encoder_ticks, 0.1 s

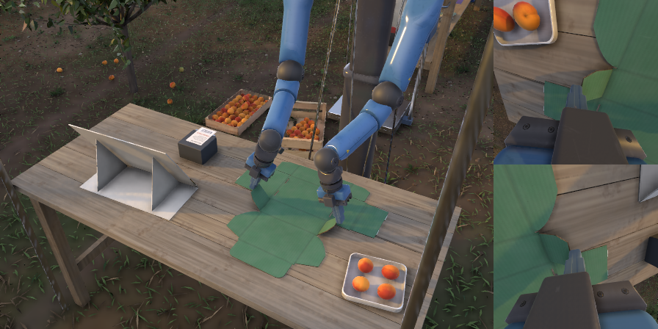R joints -15 16 65 -17 -86 19, 504 -169 68, -1 -30 -95, -3 -95 30, 0. L joints -15 18 62 -17 -84 16, 514 163 68, 0 30 -96, -3 -95 -30, 0. Torso joints 845. Base. Camera 1562 484 1120, -67 -43 -61, -52 85 -3
1877,2228,2783,1856,1073,2264,0,1874,2248,2753,1858,1088,2229,0,845,0,0,2048

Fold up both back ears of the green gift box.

1894,2214,2820,1886,1066,2237,0,1890,2237,2787,1888,1079,2205,0,845,0,0,2048
